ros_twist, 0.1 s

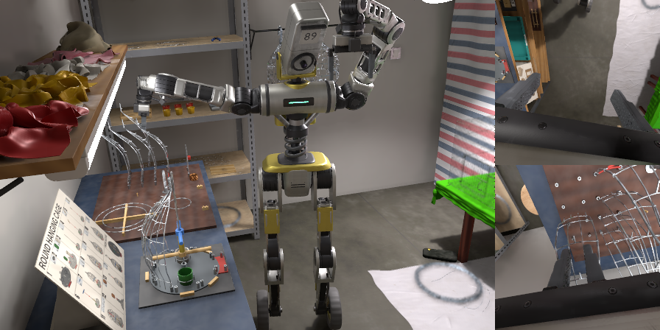R -130 -682 240, 4 -16 -99, 98 22 0, 21. L 379 136 531, 0 0 -100, 0 100 0, 110. Base. Camera 1693 -162 791, -92 -3 -38, -1 100 -6

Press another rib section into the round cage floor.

right_twist: {linear: {x: -0.048, y: 0.267, z: -0.007}, angular: {x: 0.00, y: 0.00, z: 0.00}}
right_gripper: {position: 0.000}
left_twist: {linear: {x: 0.000, y: 0.000, z: 0.000}, angular: {x: 0.00, y: 0.00, z: 0.00}}
left_gripper: {position: 0.110}
cmd_vel: {linear: {x: 0.000, y: 0.000}, angular: {z: 0.00}}
